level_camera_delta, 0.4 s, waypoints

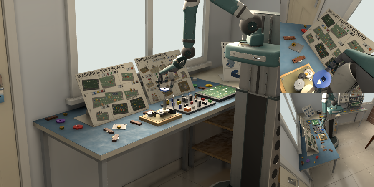R 131 667 2178, -7 98 -18, -93 0 37, 31, tips 16 14 124, 15 76 126, 6 45 63. Base. Camera 1625, 0 31 95, 100 1 0

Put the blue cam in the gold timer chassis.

R499516501501499500485t499510499i501490499m500500500 B500500500
